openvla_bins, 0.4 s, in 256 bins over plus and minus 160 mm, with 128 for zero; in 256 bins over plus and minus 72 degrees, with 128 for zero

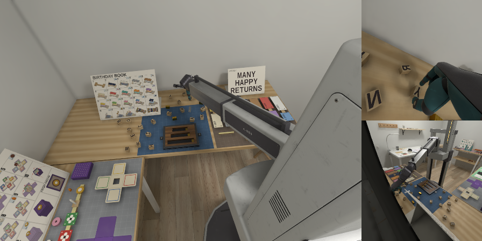R 75 -175 1286, 8 69 72, 33 -70 63, 16, tips 15 22 122, 15 70 123, 6 36 86, -9 31 78, -18 32 71. Base. Camera 848, -8 -69 -72

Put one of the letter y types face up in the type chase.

129 133 133 128 128 128 26 128 129 127 128 130 128 128 128 128 128 128 128 128 128 128 128 128 128
